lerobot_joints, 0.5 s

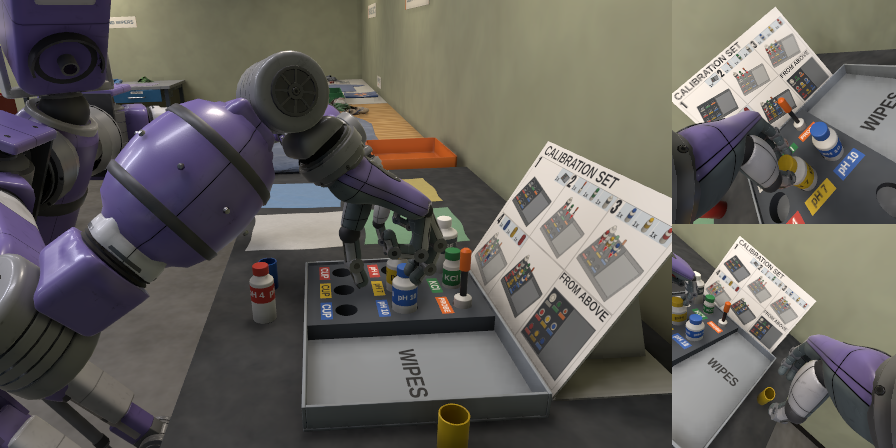R joints 96 59 -34 98 69 -91 17, 562 -324 233, 0 0 -100, 99 17 0, 44, tips 15 17 124, 24 76 125, 6 76 125, -10 40 66. L joints 117 24 -88 86 59 -67 53, 627 13 111, 0 1 -100, -97 25 0, 20, tips 14 -29 125, 24 -64 125, 6 -63 126, -10 -43 55. Torso joints 389. Base. Camera 493 -816 480, 3 93 -36, 100 -4 -3
{"right_j1.pos": 95.8, "right_j2.pos": 58.9, "right_j3.pos": -34.4, "right_j4.pos": 98.4, "right_j5.pos": 68.9, "right_j6.pos": -90.8, "right_j7.pos": 16.7, "right_grip.pos": 45, "right_thumb_x.pos": 14.8, "right_thumb_y.pos": 17.2, "right_thumb_z.pos": 124.1, "right_index_x.pos": 24.0, "right_index_y.pos": 75.6, "right_index_z.pos": 125.0, "right_middle_x.pos": 6.4, "right_middle_y.pos": 76.1, "right_middle_z.pos": 125.5, "right_ring_x.pos": -10.3, "right_ring_y.pos": 39.8, "right_ring_z.pos": 65.6, "left_j1.pos": 117.5, "left_j2.pos": 24.2, "left_j3.pos": -88.0, "left_j4.pos": 86.5, "left_j5.pos": 59.4, "left_j6.pos": -67.3, "left_j7.pos": 53.1, "left_grip.pos": 21, "left_thumb_x.pos": 14.2, "left_thumb_y.pos": -28.9, "left_thumb_z.pos": 124.5, "left_index_x.pos": 23.5, "left_index_y.pos": -63.9, "left_index_z.pos": 125.4, "left_middle_x.pos": 5.8, "left_middle_y.pos": -63.5, "left_middle_z.pos": 125.8, "left_ring_x.pos": -10.0, "left_ring_y.pos": -42.8, "left_ring_z.pos": 55.4, "t1.pos": 389.3, "forward.pos": 0.0, "left.pos": 0.0, "turn_left.pos": 0.0}

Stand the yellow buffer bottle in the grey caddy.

{"right_j1.pos": 95.8, "right_j2.pos": 58.9, "right_j3.pos": -34.4, "right_j4.pos": 98.3, "right_j5.pos": 68.9, "right_j6.pos": -90.8, "right_j7.pos": 16.7, "right_grip.pos": 45, "right_thumb_x.pos": 14.9, "right_thumb_y.pos": 17.0, "right_thumb_z.pos": 124.1, "right_index_x.pos": 24.0, "right_index_y.pos": 75.5, "right_index_z.pos": 124.9, "right_middle_x.pos": 6.3, "right_middle_y.pos": 76.6, "right_middle_z.pos": 125.4, "right_ring_x.pos": -10.3, "right_ring_y.pos": 39.8, "right_ring_z.pos": 65.7, "left_j1.pos": 117.3, "left_j2.pos": 24.2, "left_j3.pos": -88.0, "left_j4.pos": 86.4, "left_j5.pos": 59.3, "left_j6.pos": -67.2, "left_j7.pos": 53.1, "left_grip.pos": 32, "left_thumb_x.pos": 14.3, "left_thumb_y.pos": -21.4, "left_thumb_z.pos": 124.8, "left_index_x.pos": 23.7, "left_index_y.pos": -71.4, "left_index_z.pos": 125.5, "left_middle_x.pos": 5.8, "left_middle_y.pos": -71.3, "left_middle_z.pos": 126.0, "left_ring_x.pos": -10.0, "left_ring_y.pos": -42.4, "left_ring_z.pos": 57.3, "t1.pos": 389.3, "forward.pos": 0.1, "left.pos": 0.0, "turn_left.pos": 0.0}
